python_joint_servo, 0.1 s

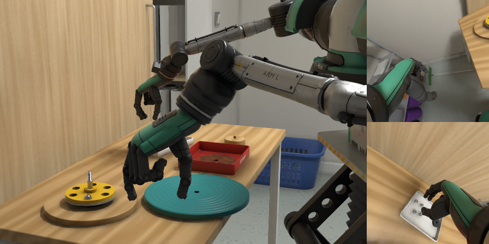R joints 51 93 -66 88 67 -41 41, 448 -609 927, -2 -1 -100, 86 -51 -1, 26, tips 15 27 124, 24 68 126, 7 67 126, -10 40 66, -21 39 60. L joints 62 71 -64 136 47 -77 65, 422 199 1000, 0 0 -100, -100 0 0, 40, tips 15 -9 124, 15 -85 126, 6 -44 74, -10 -40 66, -21 -39 60. Torso joints 307. Base. Camera 416 922 1292, -5 -97 -25, -100 5 -1
right.servo_j([0.886, 1.615, -1.150, 1.544, 1.169, -0.722, 0.714])
right.gripper.move(0.026)
right.move_thumb(0.015, 0.027, 0.124)
right.move_index(0.024, 0.068, 0.126)
right.move_middle(0.007, 0.067, 0.126)
right.move_ring(-0.010, 0.040, 0.066)
right.move_little(-0.021, 0.039, 0.060)
left.servo_j([1.090, 1.242, -1.126, 2.367, 0.823, -1.340, 1.131])
left.gripper.move(0.040)
left.move_thumb(0.015, -0.009, 0.124)
left.move_index(0.015, -0.085, 0.126)
left.move_middle(0.006, -0.044, 0.074)
left.move_ring(-0.010, -0.040, 0.066)
left.move_little(-0.021, -0.039, 0.060)
torso.move(0.307)
base.move(0.000, 0.000, 0.000)

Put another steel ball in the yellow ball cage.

right.servo_j([0.845, 1.598, -1.175, 1.377, 1.274, -0.629, 0.618])
right.move_little(-0.021, 0.040, 0.060)
left.servo_j([1.091, 1.240, -1.126, 2.365, 0.822, -1.341, 1.131])
left.gripper.move(0.041)
